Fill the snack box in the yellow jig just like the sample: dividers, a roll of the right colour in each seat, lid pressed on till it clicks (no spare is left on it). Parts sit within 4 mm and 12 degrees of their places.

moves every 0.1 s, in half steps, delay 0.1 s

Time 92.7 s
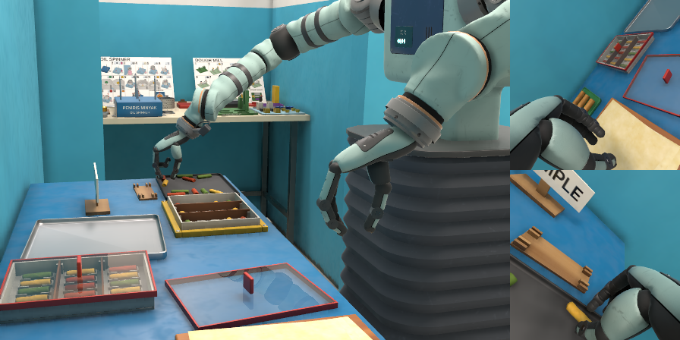C513 R445583607500600500400500495007t512525605i513554605m505536562e520500647 L527549409500600500600500509022t513478605i517444605m503443605e612466404

hold
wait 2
R502498499
hold
hold
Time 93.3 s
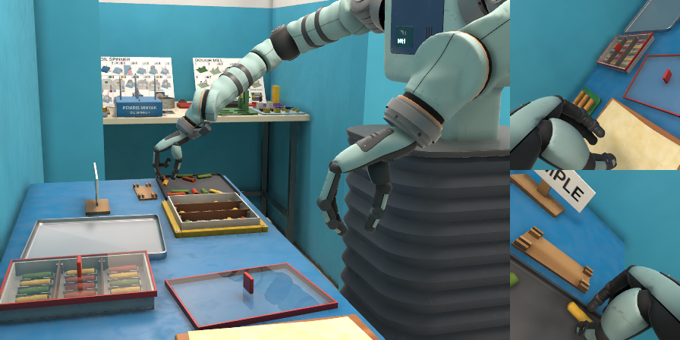C513 R446583607500600500400500495007t512525605i513554605m505536562e520501647 L527549409500600500600500509022t513478605i517444605m503443605e612466404

R502496501
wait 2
R502502501500498500500
R501506502
R501506502
R502506501
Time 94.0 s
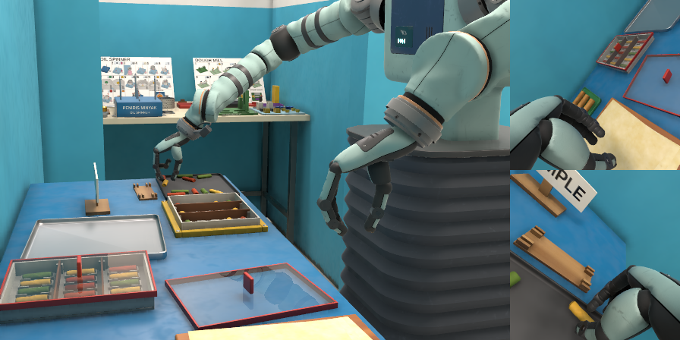C513 R446584607500600500400500494007t512525605i513554605m505536562e520501646 L527549409500600500600500509022t513478605i517444606m503443605e612466404

hold
hold
R504498501
R508498502
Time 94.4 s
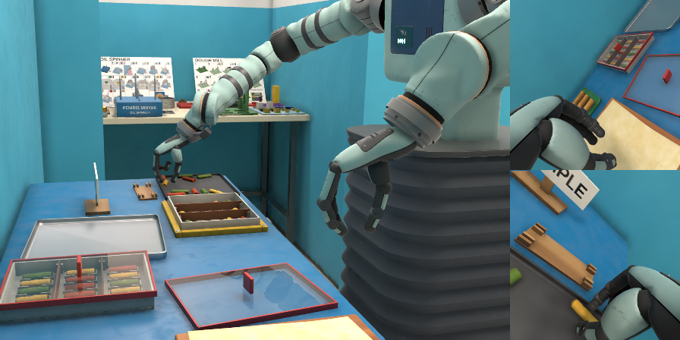C513 R446585607500600500400500494007t512525605i513554605m505536562e520502646 L527549409500600500600500509022t513478605i517444606m503443605e612466404

R508496500
R508496500
hold
hold
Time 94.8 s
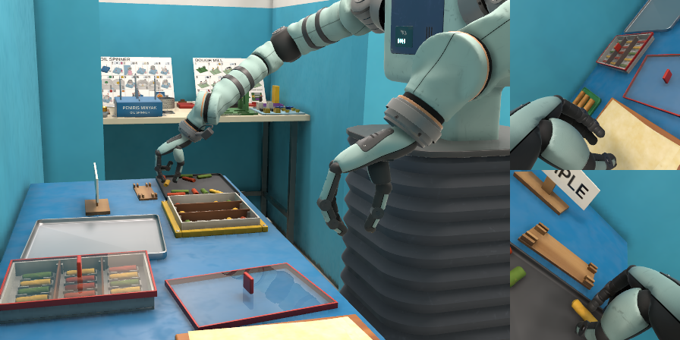C513 R447585607500600500400500494007t512525605i513554605m505536562e521502647 L527549409500600500600500509022t513478605i517444605m503443605e612466404

R498500501
R496502501
R498502499
R502502501
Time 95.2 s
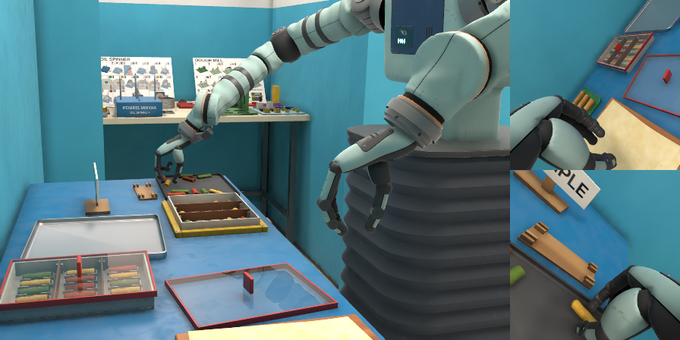C513 R446585607500600500400500494007t512525605i513554605m505536562e520502646 L527549409500600500600500509022t513478605i517444606m503443605e612466404

R502502501
hold
Rt501500500
hold
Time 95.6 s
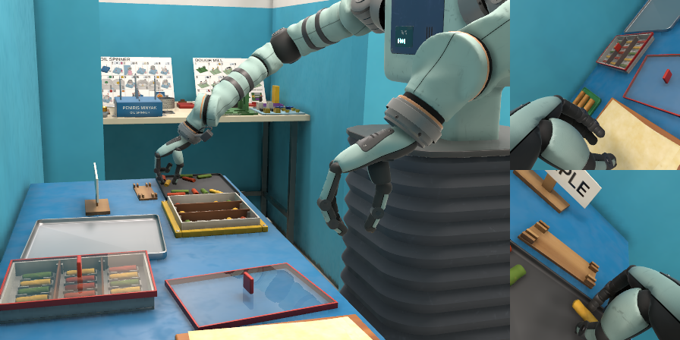C513 R446586607500600500400500494007t512525604i513554605m505536562e520503646 L527549409500600500600500509022t513478605i517444605m503443605e612466404

Rt501503500i500499500
R499498502t500505500i500496500
R498500501
Rt500505500i500496500
R500500500t500505500i500496500
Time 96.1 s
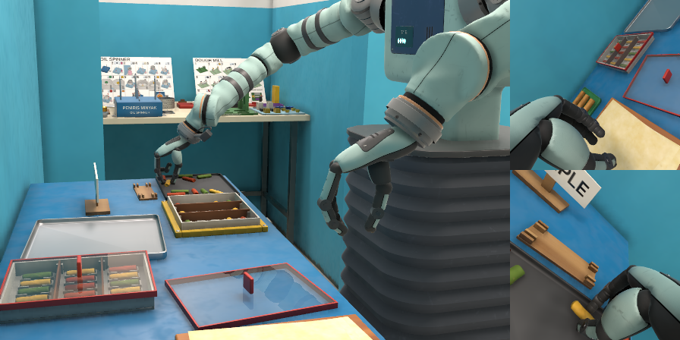C513 R446586607500600500400500494003t512528605i513551605m505536562e520503646 L527549409500600500600500509022t513478605i517444606m503443605e612466404

Rt501502499i500499500
Rm500500499
R499498502
R501496502
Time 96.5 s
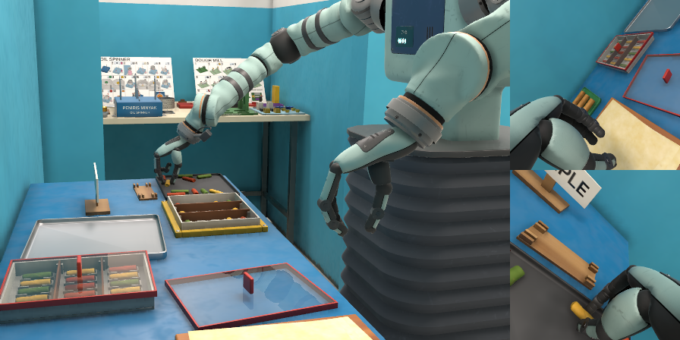C513 R446586607500600500400500494002t512528605i513550605m505536562e520503646 L527549409500600500600500509022t513478605i517444605m503443605e612466404

R502490501m500500499
R502482501t500501500
R502464501
R504450493500498500500e495464509
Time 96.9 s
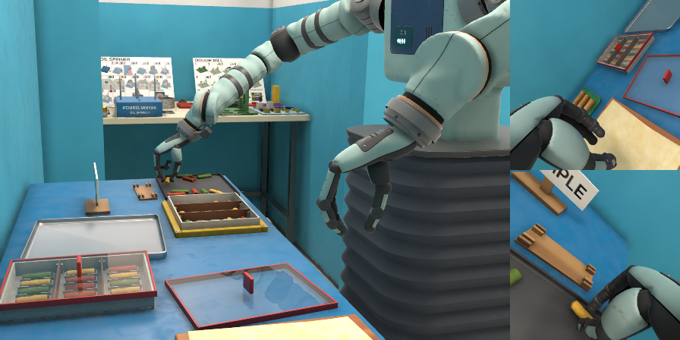C513 R446583607500600500400500494002t513528604i513550605m505537561e520502646 L527549409500600500600500509022t513478605i517444605m503443605e612466404

R516450455500496500500t500502500
R532462418500496500500
R541478393500494500500
R544490381501492498500i500498499
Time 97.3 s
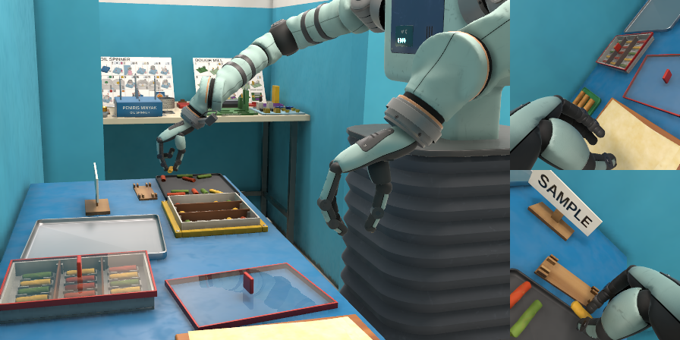C513 R450575594500600500400500492002t513529605i513550605m505537561e519497647 L527549409500600500600500509022t513478605i517444606m503443605e612466404

R545496377500492500500e471538453
R545498379500492500500e469540444
R544498381498492499500i500499500e471542436
R545498379498492499500e473544429
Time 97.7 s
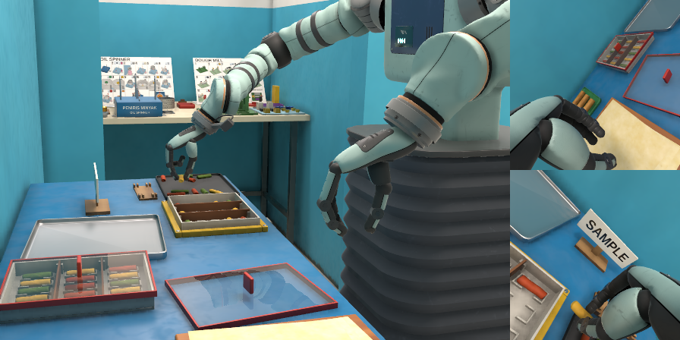C513 R460574567500600501401500485002t513529605i513550605m505537561e513506637 L527549409500600500600500509022t513478605i517444606m503443605e612466404

R547498380500492500500e474544421
R544498381500492500500e478540413
R544502383500492500500e483538409
R541508391498492499500e491536409
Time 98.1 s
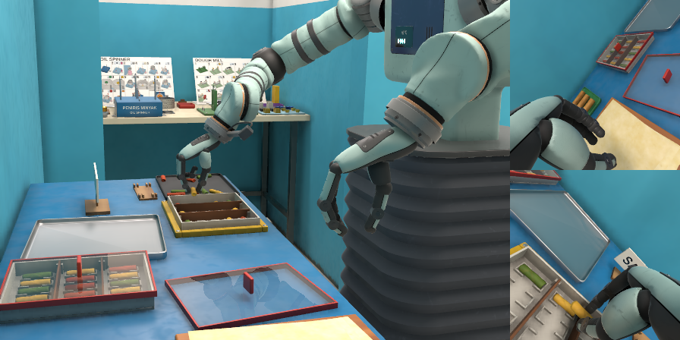C513 R469574540500600500402500480002t513529605i513550605m505537561e508515620 L527549408500600500600500509022t513478605i517444606m503443605e612466404

R531526423e502532430
R517542459
R508540486
R504526499
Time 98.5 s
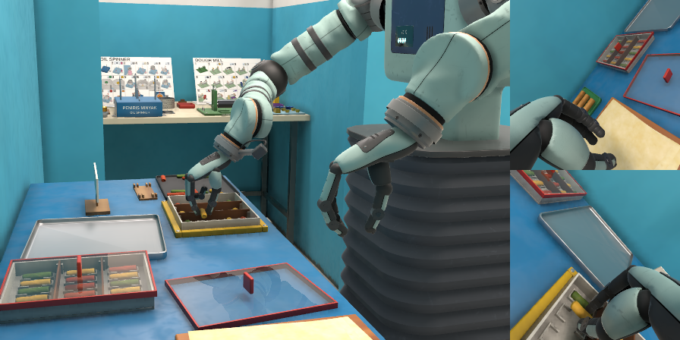C513 R475582525500600500403500477002t513529605i513550605m505537561e508522604 L527549408500600500600500509022t513478605i517444606m503443605e612466404

R503512503
R501502504t500502500
hold
Rt500501500i501496500m500500502
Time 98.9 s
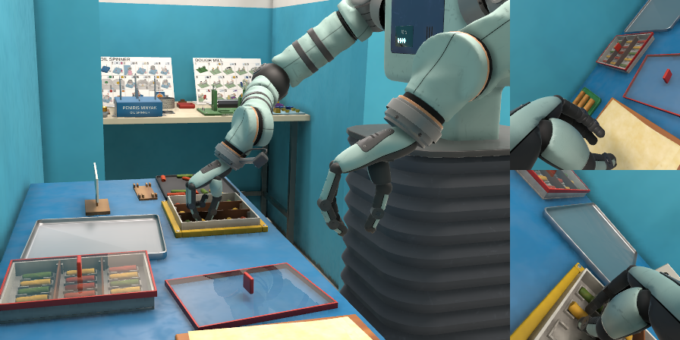C513 R475584525500600500403500477000t513530605i513549605m505536561e509524603 L527549408500600500600500509022t513478605i517444605m503443605e612466404

hold
Rt500501500i500499500
Rt500502499m500500499
R501498504
